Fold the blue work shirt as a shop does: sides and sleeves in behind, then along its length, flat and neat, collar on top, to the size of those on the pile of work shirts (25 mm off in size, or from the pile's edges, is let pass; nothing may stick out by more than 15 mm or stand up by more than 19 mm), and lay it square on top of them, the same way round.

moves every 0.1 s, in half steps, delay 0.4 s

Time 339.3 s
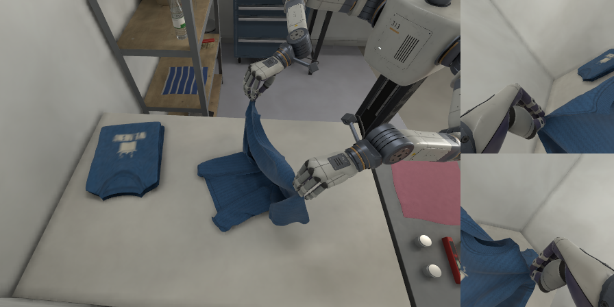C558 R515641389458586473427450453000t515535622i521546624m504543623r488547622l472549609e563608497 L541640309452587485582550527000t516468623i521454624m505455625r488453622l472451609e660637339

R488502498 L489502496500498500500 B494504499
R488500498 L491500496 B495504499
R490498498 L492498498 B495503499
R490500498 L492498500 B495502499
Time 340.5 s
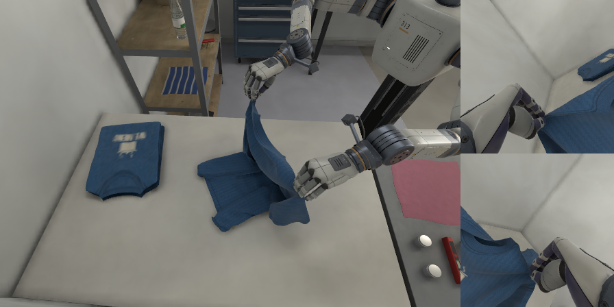C558 R515641389458587473427450453000t515535622i521546624m504543623r488547622l472549609e572610495 L541641308452587485582550526000t516468623i521454624m505455625r488453622l472451609e660635343

hold
hold
hold
hold
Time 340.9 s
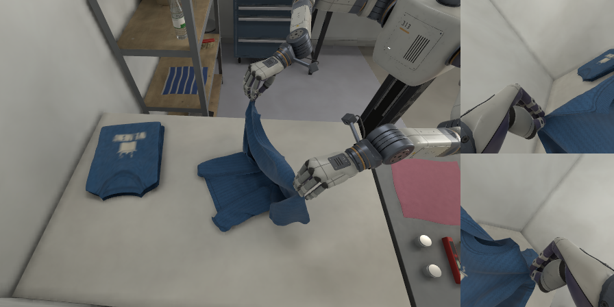C558 R515641389458586473427450453000t515535622i521546624m504543623r488547622l472549609e572610495 L541640309452586485582550526000t516468623i521454624m505455625r488453622l472451609e660634343

hold
hold
hold
hold
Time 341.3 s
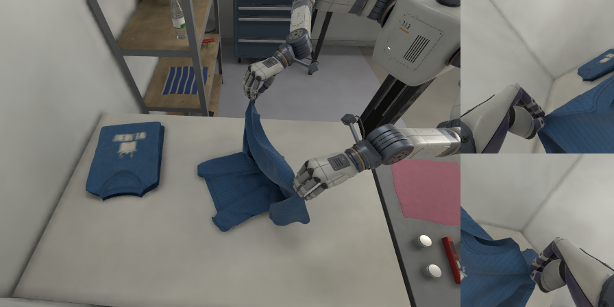C558 R515641389458587473427450453000t515535622i521546624m504543623r488547622l472549609e572610495 L541641309452587485582550526000t516468623i521454624m505455625r488453622l472451609e660634343

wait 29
R511500504 L510500502
R521500508 L521500506
R528500512 L531500508
R530500512 L533500509
R534502515 L536502511
R538504516 L538504514
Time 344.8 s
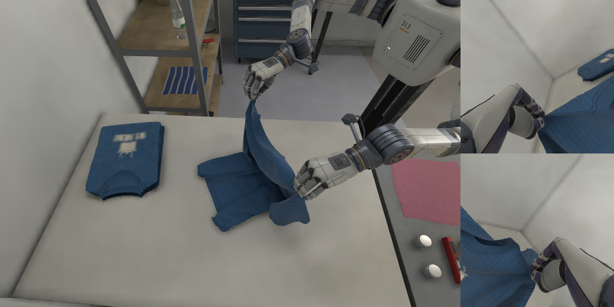C558 R516641390458587473427450453000t515535622i521546624m504543623r488547622l472549609e572610497 L542641309452587485582550526000t516468623i521454624m505455625r488453622l472451609e662636341

R542506517e500492522 L544506513
R547506518500498498500 L548508514
R551514519502500498500 L554514513500500498500
R555522519503502496500 L556524515501500496500
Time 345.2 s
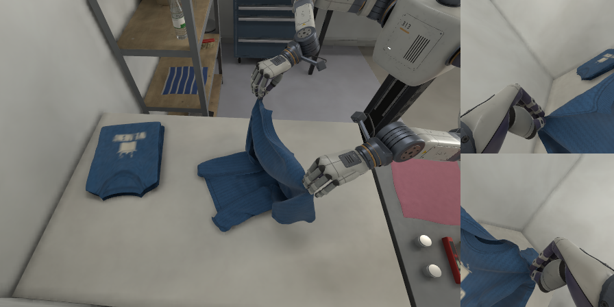C558 R522641392458586473427450453000t515535622i521546624m504543623r488547622l472549609e571610500 L548641311452586484582550526000t516468623i521454624m505455625r488453622l472451609e668638338

R557540520503504496500 L558538516503500496500
R559552522503504496500e496512507 L560552516503500495500e566516485
R563564523503504495500e498514502 L564562517
R565564521503506495500e496520497 L565564519501500494500
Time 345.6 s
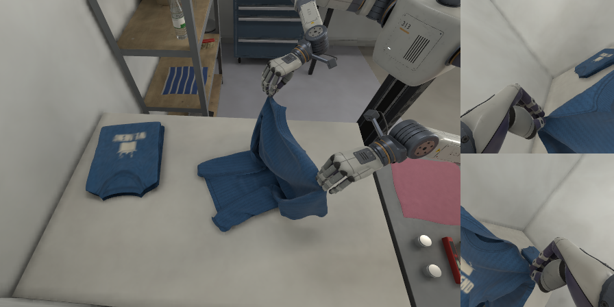C558 R532643396458587473427450453000t515535622i521546624m504543623r488547622l472549609e571609505 L559643314453587484582550527000t516468623i521454624m505455625r488453622l472451609e679642334

R569562522504506493500e498522491 L569562522504500493500
R571554523506504491500e498520491 L571554523504500491500
R574550525506504491500e498518489 L575550521504500489500
R574546525506506491500e500514482 L573546523504502489500
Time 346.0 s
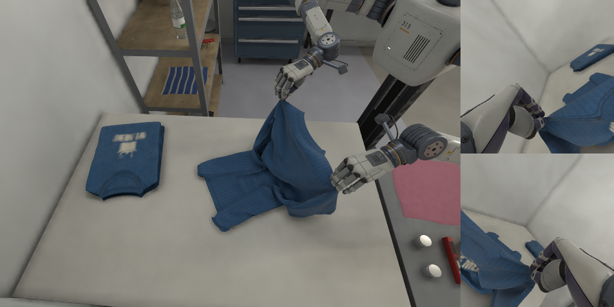C558 R545653401460588475425453454000t515535622i521546624m504543623r488547622l472549609e570612506 L572653318455588485584547527000t516468623i521454624m505455625r488453622l472451609e694646331

R571546523506506489500e500514478 L573546523504502489500
R565544519506504489500 L567542520504500489500
R562542519506504489500 L562540519504500489500
R555538519506504489500 L555538519502500488500
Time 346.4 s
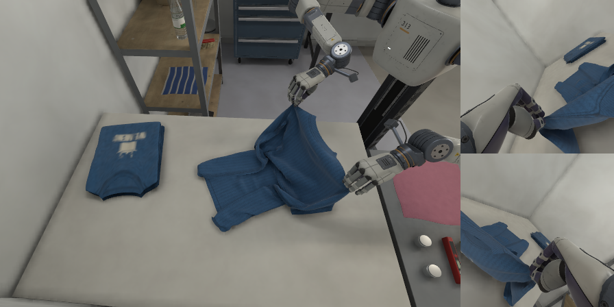C558 R560666406464591479420458456000t515535622i521546624m504543623r488547622l472549609e570617505 L587666322461591487586542529000t516468623i521454624m505455625r488453622l472451609e709647330

R550534516506504491500 L548536516502500488500
R544532515506504491500e502514480 L544532513504500491500
R538528512504504491500 L536526511504500491500
R535526509504502493500 L533526511504500493500
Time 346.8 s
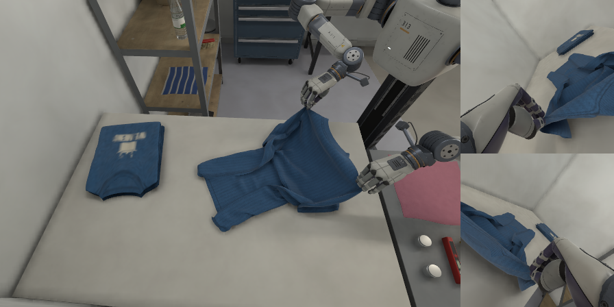C558 R575675411470594484416466457000t515535622i521546624m504543623r488547622l472549609e570621500 L603675327468594490589534529000t516468623i521454624m505455625r488453622l472451609e722644330

R529522510503502495500 L529522510502500492500
R523518509503502495500 L525518509501500494500
R521516506503502495500 L521516506501500494500
R517514506503502496500 L517514506503502495500
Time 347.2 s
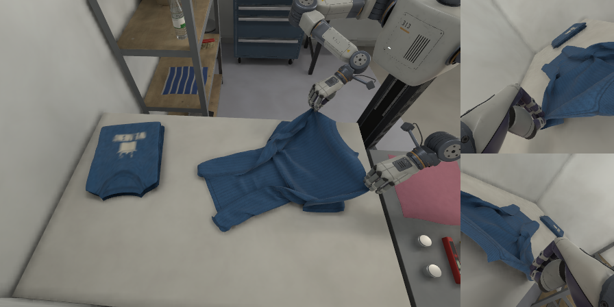C558 R585682414476596488413474459000t515535622i521546624m504543623r488547622l472549609e570625496 L612682330475596492592527530000t516468623i521454624m505455625r488453622l472451609e730641331

R512508502 L511508504
L504502501
R500500500500500498500
hold
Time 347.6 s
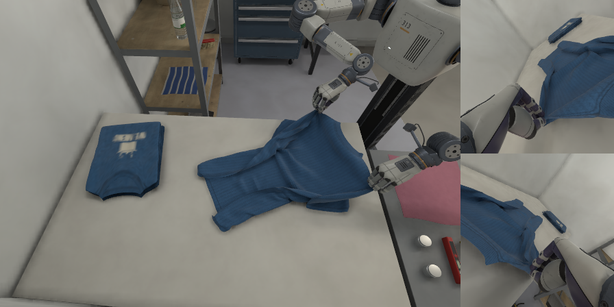C558 R591687416480598491411478460000t515536622i521546624m504543623r488547622l472549609e571629494 L618686332479598493593522531000t516468623i521454624m505455625r488453622l472451609e733639332

hold
hold
hold
hold
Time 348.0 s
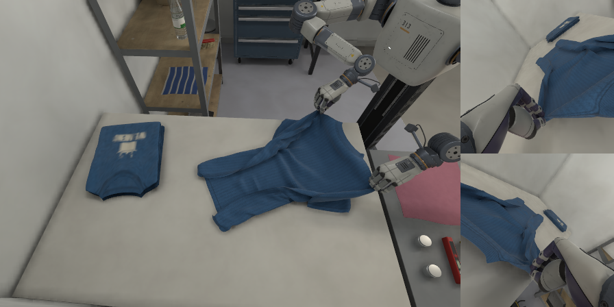C558 R593688417481598491411479460000t515536622i521546624m504543623r488547622l472549609e571630493 L620688333480598494593520530000t516468623i521454624m505455625r488453622l472451609e734639332

R504504501 L504504501
R505510503500502498500 L508510502500498498500
R509514504 L511516504501498496500
R512518502503502496500e502506490 L511520504501500496500
R516526503503502495500e502510490 L513526505501500494500
R516532503503502495500e502516492 L515532505501500494500
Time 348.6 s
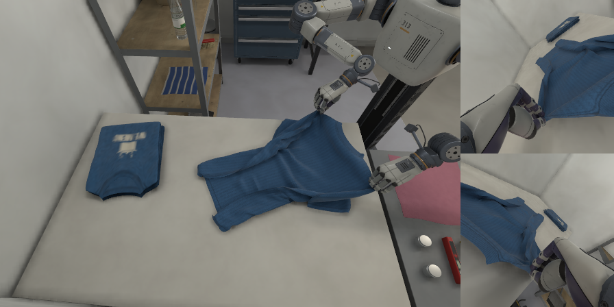C558 R593688417482598492411480460000t515536622i521546624m504543623r488547622l472549609e571630493 L620688333481598494593520530000t516468623i521454624m505455625r488453622l472451609e734638332

R515536505504502493500 L515536505502500492500
R513538505504502493500 L513538505502500492500
R510538502501502494500 L509540504501500494500
R508538502501502496500 L507538504501500494500
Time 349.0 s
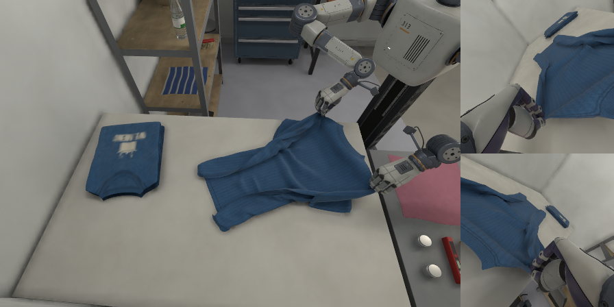C558 R596693418485599493409483461000t515536622i521546624m504543623r488547622l472549609e572632491 L623693334484599495594517531000t516468623i521454624m505455625r488453622l472451609e735639332

R506532501503502496500i497480489 L505532503
R504526501 L504526503501500496500
R502520500501500496500 L502520500
R502514500t504533483 L500514500500500498500
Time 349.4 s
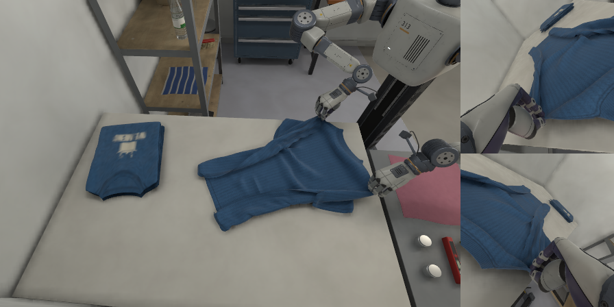C558 R598701418489599495408488462000t515536622i521546624m504543623r488547622l472549609e572637490 L626701335489599496594512531000t516468623i521454624m505455625r488453622l472451609e735640332

R500508500 L500508502
hold
hold
hold
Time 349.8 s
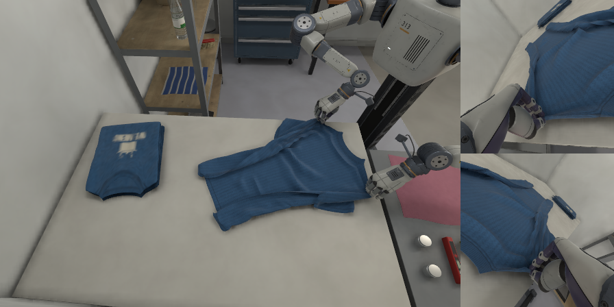C558 R599707419492600497408491463000t515536622i521546624m504543623r488547622l472549609e573642490 L626707335492600496595509531000t516468624i521454624m505455625r488453622l472451609e734643333

R500498500e498490498 L500498500
R500496500t503526488i498487493m500499498r499505501l499504501 L500496500t503469486i498514493m500504496r499496500l499496501
R500494500t501504498i500509501m500512501r499518502l497516502 L500496498t501489496i500493501m499488501r499485501l498486502
Rt500483502i500529502m499530503r499527501l499528501 L500496500t499509500i500479502m500477502r499476501l500475500
R500496500t500475503i500531501m500533503r500527500l501525499 L500494500t499516501i500475501m500477501r500477500
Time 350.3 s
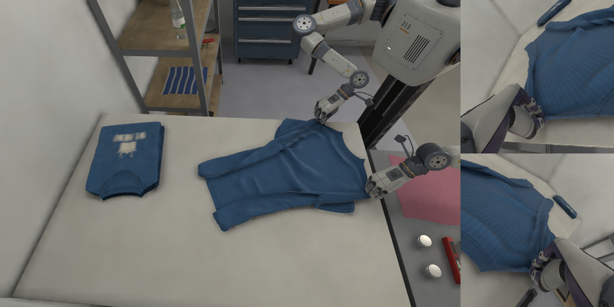C558 R599707418492600497408491463000t515536622i521546624m504543623r488547622l472549609e573642490 L626707336492600496595509531000t516468624i521454624m505455625r488453622l472451609e734643333

R500494500t500476502m501522500r501515498l502514498 L500492500t499519502m501485499r501486499l502490499
R500490500t500489500i500510499m501511499r501507498l502508498 L500488500t500509501i500489499m500490499l501494499
R500488500t500497500 L500484500m500495500
R500484500m500502500 L500482500
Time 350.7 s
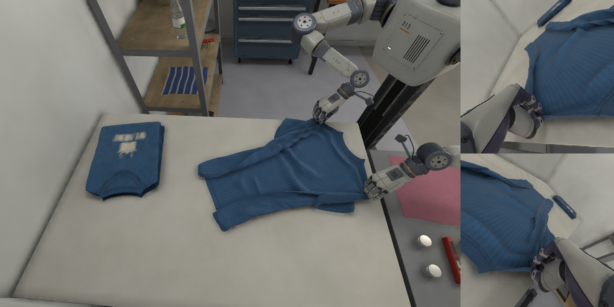C558 R599707419492600497408491463007t516535622i521557626m503557625r486564624l469566612e573640490 L626707335492600496595509531004t516464622i521446625m504443626r487438623l470436611e734643333

R500482500t500501500 L500480500
R500480500 L500478500
R500480500 L500474500
R500478500 L500474500
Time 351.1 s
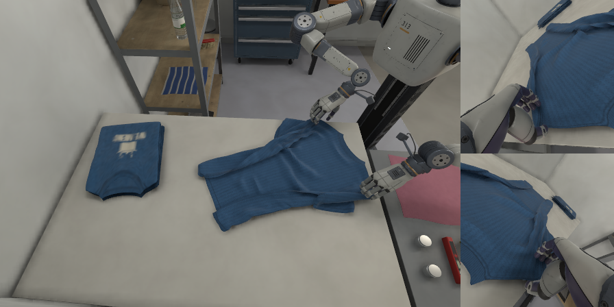C558 R599705418492600497408491463053t515513624i521580625m504580625r487580621l472582609e573640490 L626704335492600496595509531041t515482624i521425625m504425625r487424622l472423609e734642332

R500476500 L500476500
R500474500500496502500 L500480502502506498500
R500474500497490504500 L499482504502512498500
R501474496495482505500e495474513 L496484509500514498500
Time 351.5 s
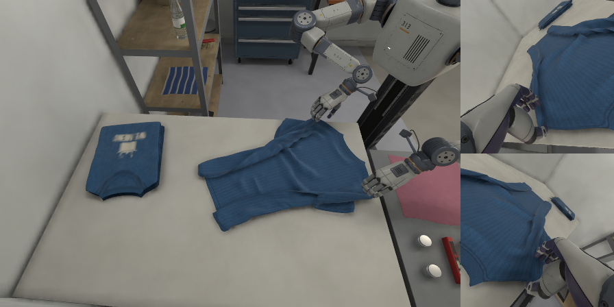C558 R599700419492600497408491463052t515513624i521581625m504581625r487580621l472583609e572638490 L626699336492600496595509531042t515482624i521425625m504425625r488424622l472422609e735640332

R500474492495474505500e494472521 L495486515501514496500
R498474487494472507500e494470521 L493486523501516496500
R497476483494472507500 L492486529501518496500
R498476477493472507500 L491488535501516496500
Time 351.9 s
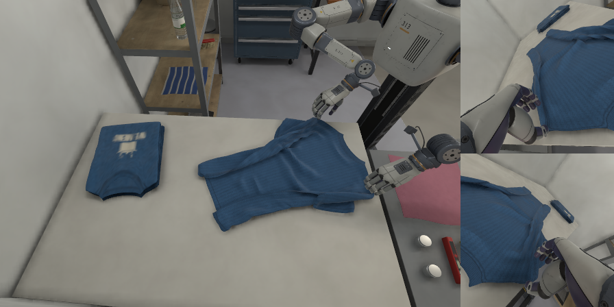C558 R599695418490599495409489460052t515513624i521581625m504581625r487580621l472583609e572635492 L626694336492600498596508527042t515482624i521425625m504425625r488424622l472422609e735638332

R497476475493472507500 L490490539501516496500
R495478473493474507500 L489490543501516496500
R494482470495474505500 L489492545500514498500
R494484470495476505500 L489494543500514498500
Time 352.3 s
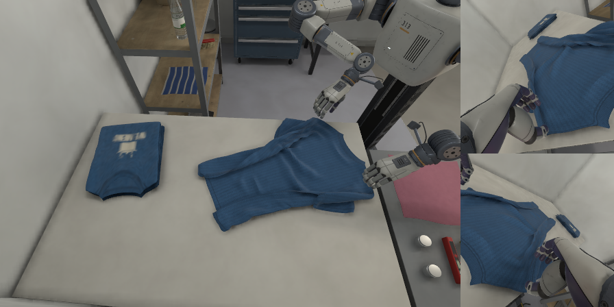C558 R599689415487599489420483443052t515513624i521581625m504581625r487580621l472583609e571629496 L625691341495600499599505515042t515482624i521425625m504425625r488424622l472422609e733639332

R496486471495480505500 L490496541500512498500e474508497
R497490473495482505500 L490498539501510496500e476506495
R497492475495484503500 L490498537502510498500
R496492479495486503500 L491498533502508498500
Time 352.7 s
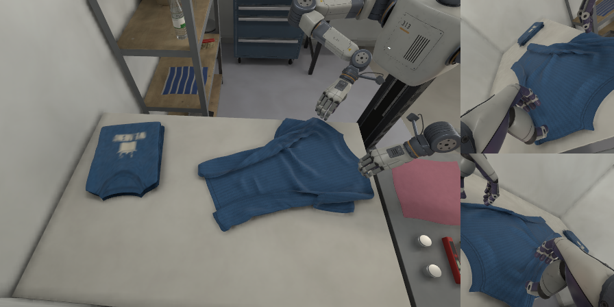C558 R598685409485597482434477429052t515513624i521581625m504581625r487580621l472583609e570626499 L623689350497600499600503504042t515482624i521425625m504425625r488424622l472422609e729642331

R496492481495488503500 L492498529500508498500
R498494481497488504500e500488498 L492500527500508498500
R497496483498490502500 L495500524
R498498489 L497500514500502500500
